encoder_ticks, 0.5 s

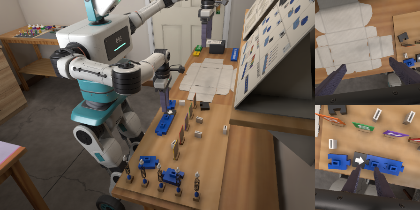R joints 91 16 -99 111 -93 82 -91, 353 -12 79, 1 0 -100, 10 -99 0, 38. L joints 123 58 -106 89 -73 102 -149, 466 362 284, 0 0 -100, 0 -100 0, 128. Torso joints 355. Base. Camera 692 -838 700, -35 75 -56, 93 37 -8
3087,2232,921,3308,994,2977,1011,38,3444,2708,843,3061,1216,3213,348,128,355,0,0,2048

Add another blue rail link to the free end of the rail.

3061,2034,932,3147,999,2982,1010,38,3444,2708,843,3061,1216,3212,348,128,355,0,0,2048
